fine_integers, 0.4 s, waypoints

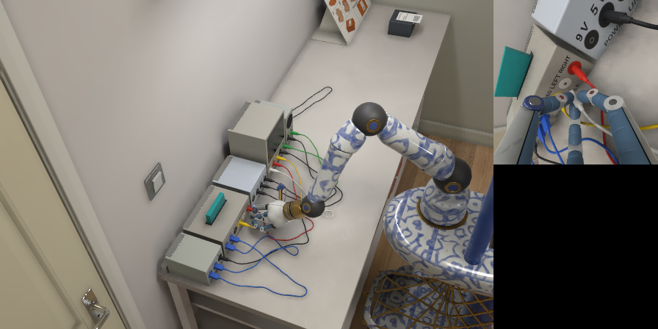R 627 233 869, 81 4 -59, -59 -3 -81, 7, tips 0 -12 144, 11 4 145, -10 4 145. Base. Camera 68 1230 2287, 35 -61 -71, -90 -43 -8
62739,23303,86891,-16850,16126,-8218,728,0,-1175,14394,1120,442,14522,-1028,427,14498,0,0,0

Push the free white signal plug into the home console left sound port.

63822,23260,86794,-17058,15994,-8012,0,0,-267,13919,-605,-406,13500,676,-367,13399,2,-2,0
